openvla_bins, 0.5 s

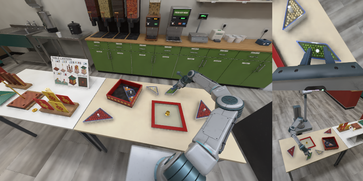R 368 -27 940, -39 43 82, 57 -58 58, 34. Base. Camera 1565, 0 -71 -71

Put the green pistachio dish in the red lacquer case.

127 139 139 128 130 126 79 128 128 128
